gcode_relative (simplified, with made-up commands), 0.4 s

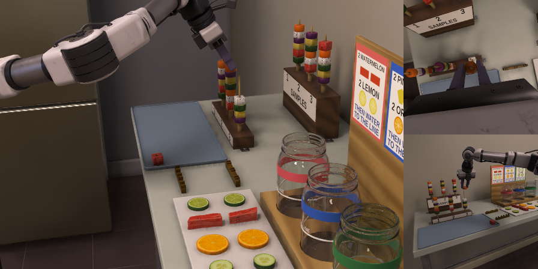R 825 194 223, 49 11 -86, 22 -97 0, 26. Base. Camera 839 -1265 643, -6 92 -39, 100 5 -4

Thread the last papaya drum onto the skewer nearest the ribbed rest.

G91 G1 X19.0 Y4.5 Z-9.4 A0.0 B0.0 C0.0 S23.2
